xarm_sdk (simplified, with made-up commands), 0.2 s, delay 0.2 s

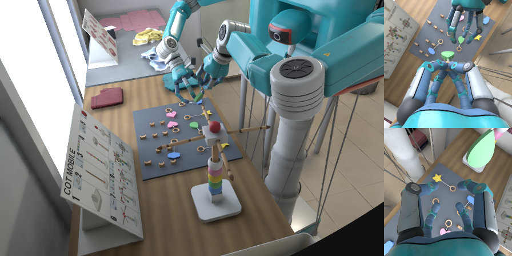R 337 -206 207, -16 70 -70, 91 -17 -39, 52, tips 0 -33 123, 33 0 123, 0 32 123, -32 0 123. L 340 -97 316, 18 -47 -86, -45 -82 35, 6, tips 0 10 122, 10 0 122, 0 -10 121, -10 0 122. Base. Camera 706 624 771, -31 -72 -62, -90 43 -6
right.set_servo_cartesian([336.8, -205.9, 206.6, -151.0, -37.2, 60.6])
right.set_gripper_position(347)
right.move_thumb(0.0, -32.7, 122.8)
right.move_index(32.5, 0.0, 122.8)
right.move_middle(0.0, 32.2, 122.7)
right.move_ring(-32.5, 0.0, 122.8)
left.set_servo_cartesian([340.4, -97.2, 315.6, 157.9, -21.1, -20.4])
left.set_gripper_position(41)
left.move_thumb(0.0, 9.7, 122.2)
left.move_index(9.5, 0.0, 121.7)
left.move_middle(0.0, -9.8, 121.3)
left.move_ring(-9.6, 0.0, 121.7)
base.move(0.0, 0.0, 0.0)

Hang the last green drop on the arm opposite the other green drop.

right.set_servo_cartesian([327.8, -236.4, 120.2, -168.0, -13.5, 58.4])
right.set_gripper_position(346)
right.move_thumb(0.0, -32.8, 122.7)
right.move_index(32.6, 0.0, 122.7)
right.move_middle(0.0, 31.6, 122.6)
right.move_ring(-32.0, 0.0, 122.7)
left.set_servo_cartesian([408.3, -50.4, 384.2, 157.0, -12.3, -6.9])
left.set_gripper_position(0)
left.move_thumb(0.0, 4.7, 120.2)
left.move_index(4.1, 0.0, 119.5)
left.move_middle(0.0, -5.8, 120.3)
left.move_ring(-4.1, 0.0, 119.5)
